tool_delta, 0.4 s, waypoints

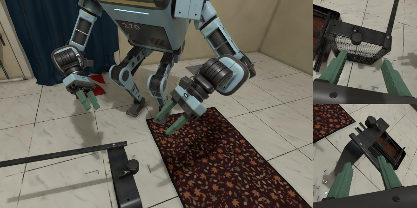R -218 408 517, 53 59 -61, -28 -56 -78, 44. L 46 373 403, -65 72 -26, -39 -2 92, 62. Camera 886, 3 60 80, 100 -5 0

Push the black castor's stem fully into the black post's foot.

R486505580518480452500 L520478598497467507500
